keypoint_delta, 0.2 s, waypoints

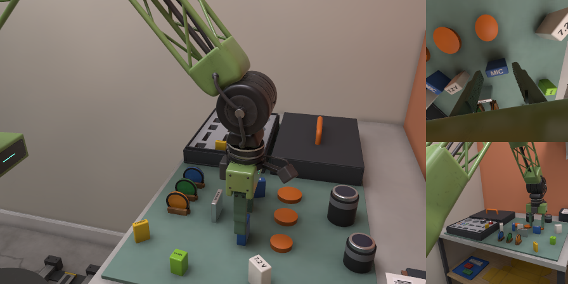R 55 455 584, 0 100 0, -27 0 -96, 60. Base. Camera 1332, 0 44 90, 100 1 0

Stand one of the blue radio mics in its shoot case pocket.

R500513500501499500501499500 B500500500
